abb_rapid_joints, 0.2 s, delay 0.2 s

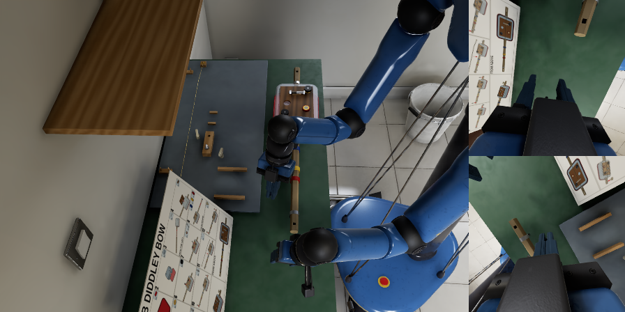R joints -25 25 103 10 -113 -25, 535 38 127, 18 25 -95, 82 -57 0, 4. L joints 12 17 111 22 -114 -105, 547 233 108, 27 -29 -92, -92 20 -34, 44. Torso joints 657. Base. Camera 666 638 1142, -4 -60 -80, -98 16 -8
T_ROB_R: MoveAbsJ [-25.4,25.5,103.5,9.5,-112.9,-25.2], vmax, fine, tool0;
T_ROB_R: g_MoveTo 3.8;
T_ROB_L: MoveAbsJ [11.5,17.1,111.2,22.0,-113.8,-104.6], vmax, fine, tool0;
T_ROB_L: g_MoveTo 43.8;
Set_torso [656.5];
Set_base [0.0,0.0,0.0];

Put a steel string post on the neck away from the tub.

T_ROB_R: MoveAbsJ [-34.6,27.0,98.1,11.8,-110.7,-33.0], vmax, fine, tool0;
T_ROB_R: g_MoveTo 0.0;
T_ROB_L: MoveAbsJ [11.5,17.1,111.2,22.0,-113.8,-104.5], vmax, fine, tool0;
Set_base [0.2,0.1,0.0];
